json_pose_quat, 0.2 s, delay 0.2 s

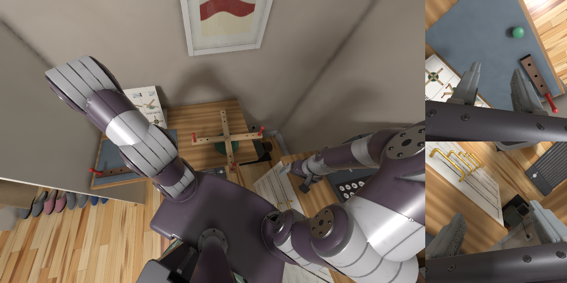R 325 -228 245, -1 1 -100, 0 100 1, 94. L 181 506 250, 2 6 -100, -99 17 -1, 47. Base. Camera 34 29 879, 43 20 -88, 42 -91 -1
{"right": {"position": [0.325, -0.228, 0.245], "rotation": [0.004, 0.001, -1.000, -0.007], "gripper": 0.094}, "left": {"position": [0.181, 0.506, 0.250], "rotation": [0.029, -0.645, 0.763, 0.017], "gripper": 0.047}, "base": [0.000, 0.000, 0.000]}

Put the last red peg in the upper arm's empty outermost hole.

{"right": {"rotation": [0.004, 0.001, -1.000, -0.006]}, "left": {"position": [0.113, 0.590, 0.235], "rotation": [0.059, -0.719, 0.690, 0.060]}}
